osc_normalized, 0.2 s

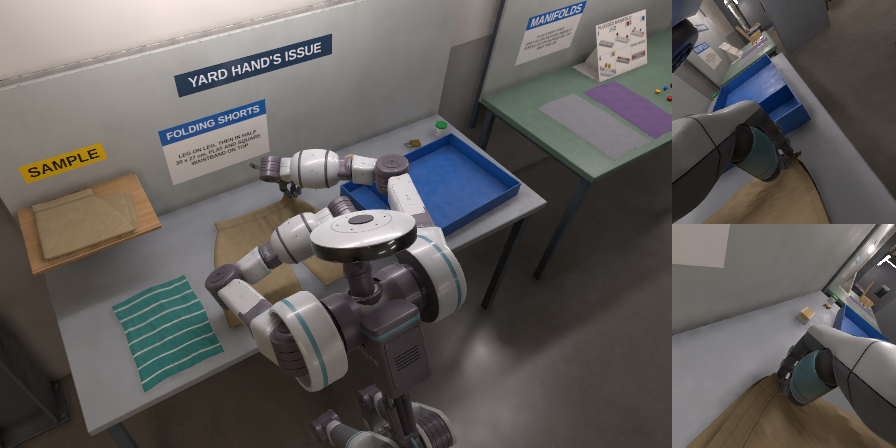R 868 -186 876, 0 0 -100, 31 -95 0, 0, tips 22 53 150, 30 72 154, 6 68 152. L 455 -291 906, 0 0 -100, -6 100 0, 0, tips 21 -53 151, 32 -68 154, 6 -68 153. Base. Camera -496 492 2328, 57 -38 -73, -53 -85 2

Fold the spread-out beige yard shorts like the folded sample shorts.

[0.002, 0.078, 0.085, 0.000, 0.000, 0.000, 0.99, 0.000, 0.000, 0.000, -0.002, -0.007, 0.000, 0.000, 0.000, 0.000, 0.001, 0.129, 0.157, 0.000, 0.000, 0.000, 1.00, 0.000, 0.000, 0.000, -0.001, 0.007, -0.001, 0.000, 0.000, 0.000, 0.000, 0.000, 0.000]
